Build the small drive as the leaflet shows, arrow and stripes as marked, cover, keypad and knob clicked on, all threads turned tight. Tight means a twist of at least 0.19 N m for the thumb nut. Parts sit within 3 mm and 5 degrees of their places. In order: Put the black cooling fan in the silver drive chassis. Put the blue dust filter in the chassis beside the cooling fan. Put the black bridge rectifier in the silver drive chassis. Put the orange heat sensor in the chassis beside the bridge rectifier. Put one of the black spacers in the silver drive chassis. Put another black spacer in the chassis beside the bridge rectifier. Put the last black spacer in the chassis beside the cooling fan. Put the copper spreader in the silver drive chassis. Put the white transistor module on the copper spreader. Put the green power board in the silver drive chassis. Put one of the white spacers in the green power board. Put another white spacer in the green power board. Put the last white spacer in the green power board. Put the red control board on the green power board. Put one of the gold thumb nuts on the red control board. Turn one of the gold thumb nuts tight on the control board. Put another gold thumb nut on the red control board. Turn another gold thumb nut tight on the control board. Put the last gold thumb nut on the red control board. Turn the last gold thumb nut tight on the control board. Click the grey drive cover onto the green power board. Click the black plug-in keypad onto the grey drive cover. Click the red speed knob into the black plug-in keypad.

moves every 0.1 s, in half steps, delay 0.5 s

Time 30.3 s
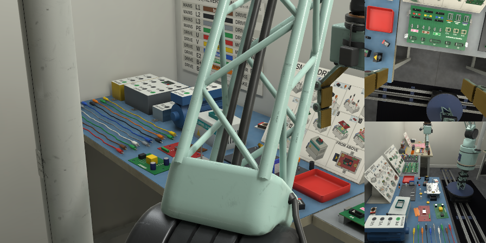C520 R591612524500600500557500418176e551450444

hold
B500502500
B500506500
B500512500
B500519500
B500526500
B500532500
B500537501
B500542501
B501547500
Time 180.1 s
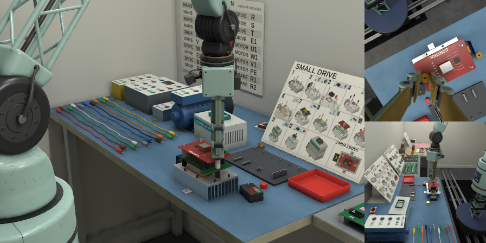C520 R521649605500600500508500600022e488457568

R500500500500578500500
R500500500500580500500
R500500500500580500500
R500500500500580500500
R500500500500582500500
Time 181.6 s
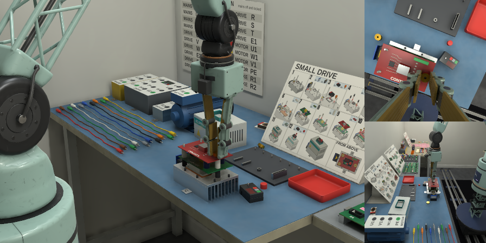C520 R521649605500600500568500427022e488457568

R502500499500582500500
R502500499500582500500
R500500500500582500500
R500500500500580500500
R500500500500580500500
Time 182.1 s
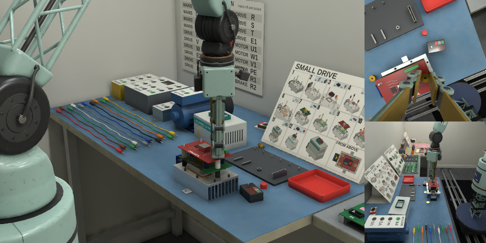C520 R521649605500600500497500400022e488457568

R502500499500580500500
R502500499500580500500
R500500500500578500500
R500500500500578500500
R500500500500578500500
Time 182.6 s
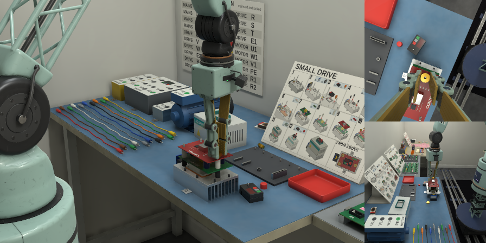C520 R521649605500600500427500431022e488457568

R502500499500578500500
R502500499500578500500
R500500500500558500500
R500500500500526500500
hold
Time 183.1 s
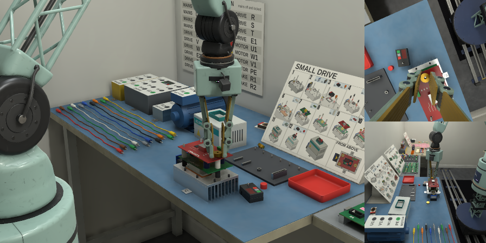C520 R521649605500600500400500508022e488457568

hold
R500500500500500500510
R500500500500500500507
hold
hold
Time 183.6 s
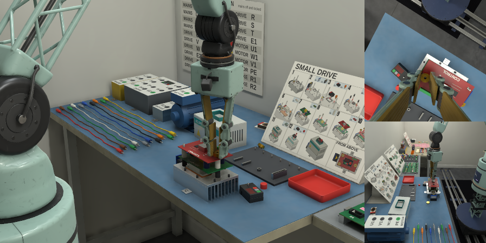C520 R521649605500600500416500554022e488457568

R500500500500492500500
R500500500500462500500
R500500500500434500500
R500500500500422500500
R500500500500422500500
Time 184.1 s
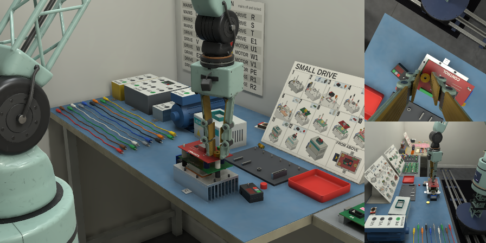C520 R521649605500600500416500554029e488457568

R500500500500422500500
R500500500500422500500
R500500500500420500500
R500500500500422500500
R500500500500422500500
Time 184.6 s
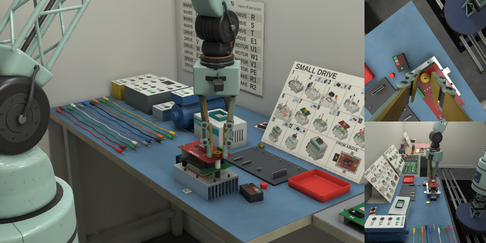C520 R521649605500600500400500507029e488457568

R500500500500422500500
R500500500500420500500
R500500500500420500500
R500500500500418500500
R500500500500418500500
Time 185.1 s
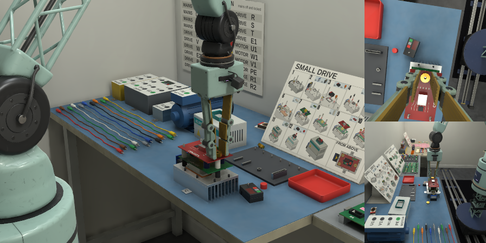C520 R521649605500600500422500437029e488457568

R500500500500418500500
R500500500500418500500
R500500500500418500500
R500500500500418500500
R500500500500420500500
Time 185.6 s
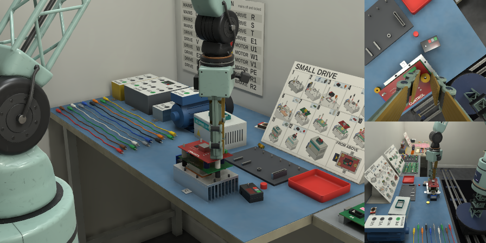C520 R521649605500600500496500400029e488457568

R500500500500420500500
R500500500500418500500
R500500500500418500500
R500500500500418500500
R500500500500420500500
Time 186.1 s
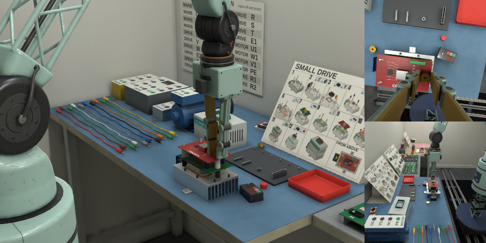C520 R521649605500600500568500426029e488457568

R500500500500422500500
R500500500500422500500
R500500500500422500500
R500500500500422500500
R500500500500420500500
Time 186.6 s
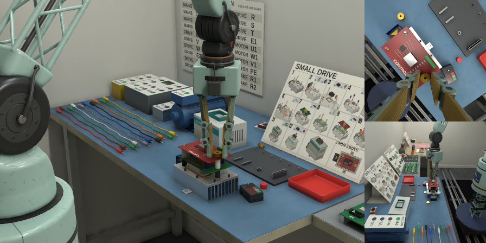C520 R521649605500600500599500488029e488457568

R500500500500420500500
R499500498500422500500
R499500498500422500500
R500500500500422500500
R501500502500422500500
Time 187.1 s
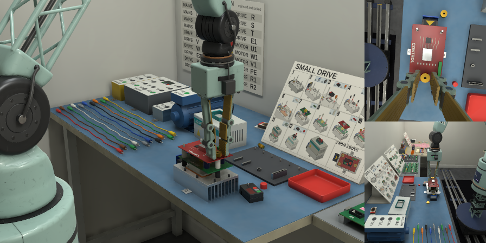C520 R521649605500600500581500559029e488458568

R500500500500422500500
R502500499500432500500
R502500499500462500500
R500500500500488500486
hold
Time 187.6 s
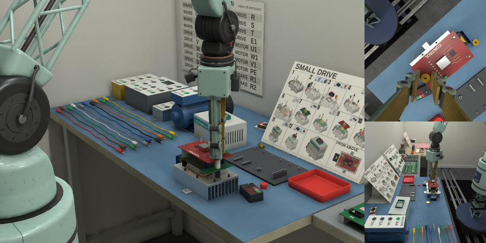C520 R521649605500600500518500598029e488457568

hold
hold
hold
hold
R500500500500512500490
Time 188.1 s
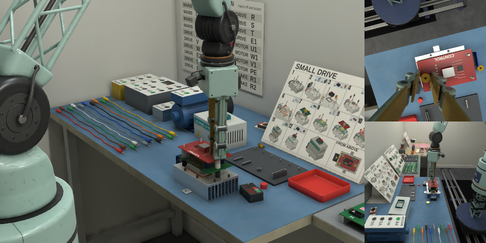C520 R521649605500600500478500597024e488457568

R500500500500542500500
R502500499500566500500
R502500499500576500500
R502500499500578500500
R500500500500580500500
R500500500500580500500
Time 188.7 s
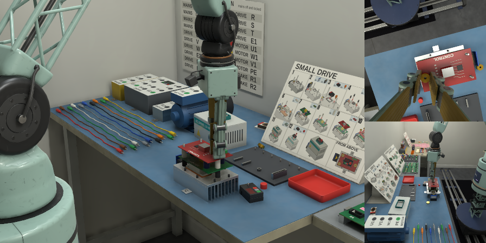C520 R521649605500600500481500598022e488457568

R500500500500580500500
R502500499500578500500
R502500499500578500500
R502500499500578500500
R500500500499578498500
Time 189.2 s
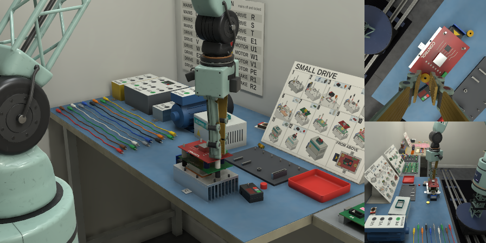C520 R521649605500600500556500583022e488458568

R500500500499578498500
R499500498500578500500
R500500497502580499500
R500500497500580500500
R500500500500580500500
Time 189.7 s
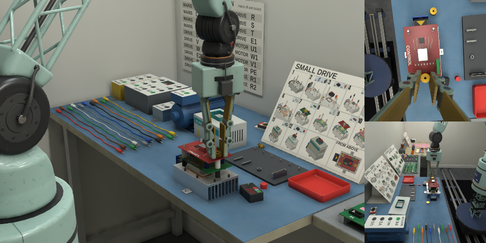C520 R521649605500600500598500522022e488458568

R500500500500580500500
R500500500500580500500
R500500500500582500500
R500500500500582500500
R500500500500582500500
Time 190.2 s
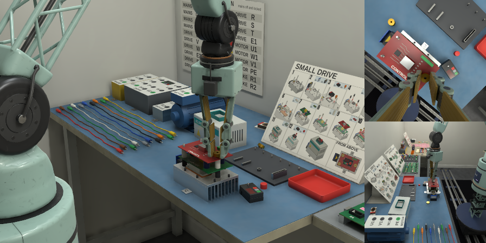C520 R521649605500600500590500456022e488457568

R500500500500582500500
R500500500500582500500
R500500500500580500500
R500500500500578500500
R500500500500578500500
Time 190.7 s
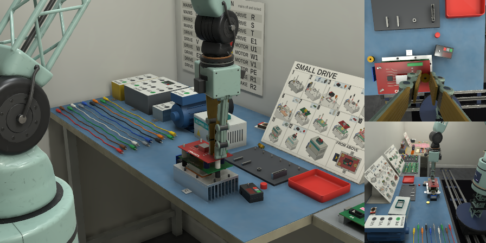C520 R521649605500600500533500405022e488457568

R500500500500580500500
R500500500500580500500
R500500500500578500500
R500500500500578500500
R500500500500578500500
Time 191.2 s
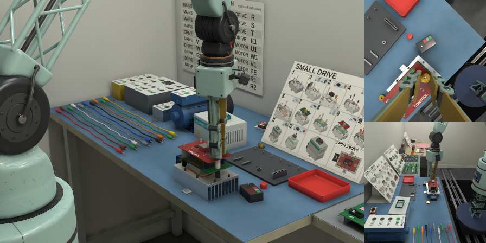C520 R521649605500600500457500410022e488458568

R500500500500578500500
R500500500500578500500
R500500500500580500500
R500500500500580500500
R500500500500570500500
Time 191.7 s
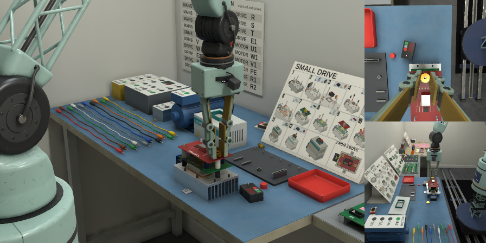C520 R521649605500600500404500471022e488458568

R500500500500542500500
hold
hold
R500500500500500500510
R500500500500500500507
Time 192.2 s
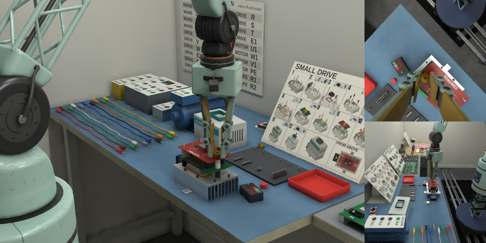C520 R521649605500600500407500538022e488458568

hold
hold
hold
R500500500500478500500
R500500500500446500500
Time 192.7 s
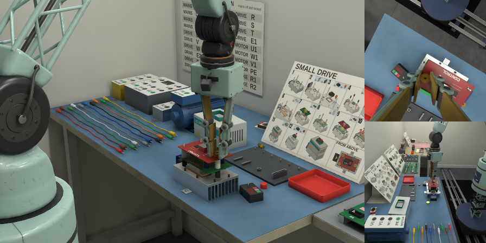C520 R521649605500600500416500554022e488458568

R500500500500426500500
R500500500500422500500
R500500500500422500500
R500500500500420500500
R500500500500420500500
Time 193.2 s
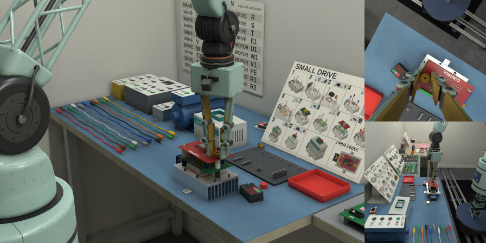C520 R521649605500600500410500544029e488458568

R500500500500422500500
R500500500500422500500
R500500500500422500500
R500500500500422500500
R500500500500420500500
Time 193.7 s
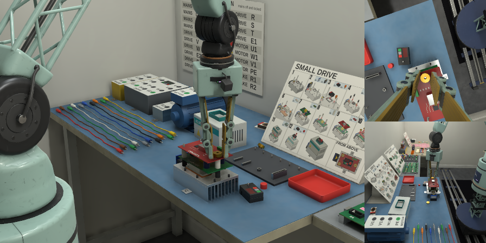C520 R521649605500600500403500478029e488458568

R500500500500418500500
R500500500500418500500
R500500500500418500500
R502500499500420500500
R502500499500420500500
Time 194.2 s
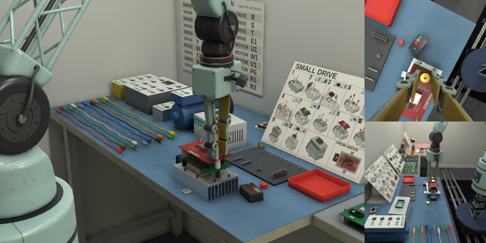C520 R521649605500600500444500417029e488458568

R500500500500418500500
R498500501500418500500
R500500500500418500500
R500500500500418500500
R500500500500418500500
